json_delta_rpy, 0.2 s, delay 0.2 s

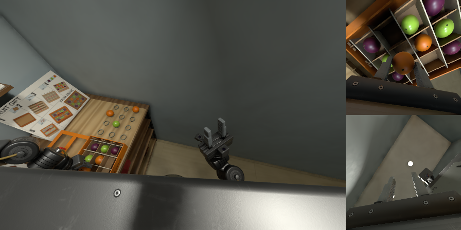R 286 -109 482, 18 30 94, -56 82 -15, 40. L 195 477 121, 0 0 -100, 58 -82 0, 52. Base. Camera 122 4 781, 56 3 -83, 5 -100 0

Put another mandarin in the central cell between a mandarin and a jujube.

{"left": {"position": {"x": 0.3, "y": -0.8, "z": -18.4}, "grip": 0.39}}
